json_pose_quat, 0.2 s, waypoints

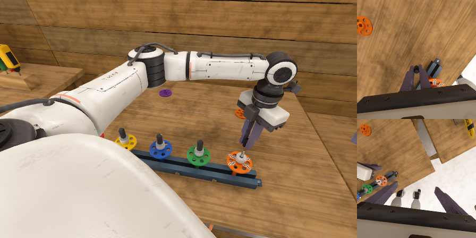R 503 -70 292, 0 0 -100, 0 -100 0, 128. L 527 182 90, -1 0 -100, -27 -96 0, 16. Base. Head 49 42. Camera 125 63 514, 49 56 -67, 75 -66 0
{"right": {"position": [0.503, -0.070, 0.292], "rotation": [0.000, -1.000, 0.000, -0.001], "gripper": 0.128}, "left": {"position": [0.527, 0.182, 0.090], "rotation": [0.001, 0.990, -0.138, -0.003], "gripper": 0.016}, "base": [0.000, 0.000, 0.000], "head": [0.854, 0.733]}

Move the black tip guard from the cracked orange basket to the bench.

{"right": {"position": [0.503, -0.070, 0.293]}, "left": {"position": [0.540, 0.186, 0.046], "rotation": [0.001, 0.994, -0.112, -0.003], "gripper": 0.000}}
